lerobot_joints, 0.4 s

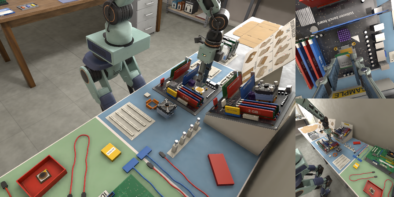R joints -2 28 13 110 -10 43 22, 480 104 75, 1 0 -100, 2 100 0, 28. Torso joints 312. Base. Camera 771 -612 630, -47 55 -69, 73 68 5
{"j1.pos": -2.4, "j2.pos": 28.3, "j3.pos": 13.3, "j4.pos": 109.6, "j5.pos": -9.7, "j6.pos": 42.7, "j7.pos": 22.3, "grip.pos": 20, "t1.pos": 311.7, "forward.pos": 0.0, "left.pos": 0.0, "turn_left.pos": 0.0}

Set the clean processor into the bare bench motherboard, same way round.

{"j1.pos": -3.1, "j2.pos": 31.3, "j3.pos": 13.1, "j4.pos": 110.2, "j5.pos": -10.6, "j6.pos": 39.1, "j7.pos": 22.3, "grip.pos": 17, "t1.pos": 311.8, "forward.pos": 0.0, "left.pos": 0.1, "turn_left.pos": 0.0}
